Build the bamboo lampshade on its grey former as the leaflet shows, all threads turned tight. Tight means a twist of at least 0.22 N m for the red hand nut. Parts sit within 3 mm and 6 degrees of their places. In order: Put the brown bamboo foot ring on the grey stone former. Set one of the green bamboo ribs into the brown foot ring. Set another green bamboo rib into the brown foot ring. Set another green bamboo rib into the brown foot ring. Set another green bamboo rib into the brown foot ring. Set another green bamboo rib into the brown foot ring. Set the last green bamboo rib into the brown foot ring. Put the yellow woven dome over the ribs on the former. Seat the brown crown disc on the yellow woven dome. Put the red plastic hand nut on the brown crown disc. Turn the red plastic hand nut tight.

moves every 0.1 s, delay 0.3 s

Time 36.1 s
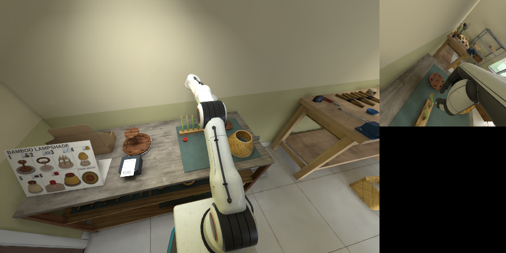C545 R539657450505600493598497521006t522547677i522585678m509562606r486557594l470555585e521577342

hold
hold
hold
hold
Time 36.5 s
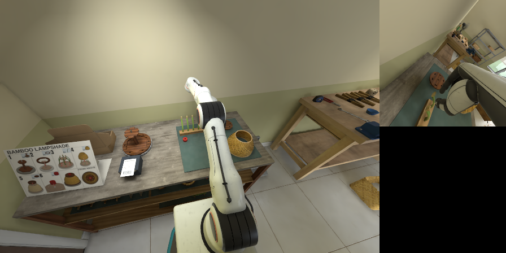C545 R539660450505600493598496521006t522547677i522585678m509562606r486557594l470555585e520578342

hold
hold
R500499498
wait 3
R501514498501500499500
R502528496
R502530496
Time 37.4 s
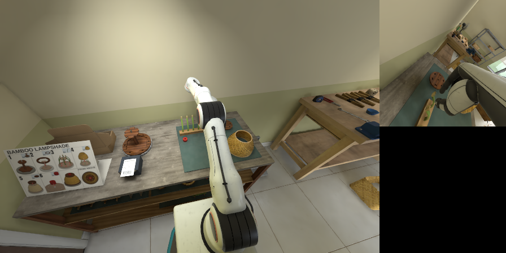C545 R539660450505600493598496521006t522547677i522585678m509562606r486557594l470555585e520578342

R503521497501500499500
R502511498
hold
R500499499
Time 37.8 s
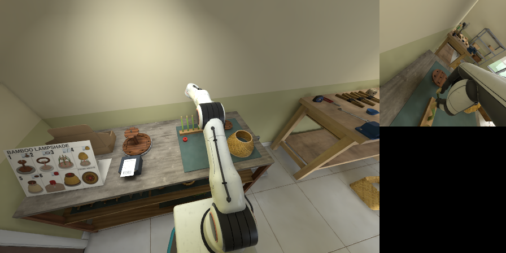C545 R540672449507600494598494521006t522547677i522585678m509562606r486557594l470555585e520580343

hold
Rt500503500i500499501
Rt499505500i500497501
Ri500496500
Rt500505500i501494500
Rt500502500i501494500
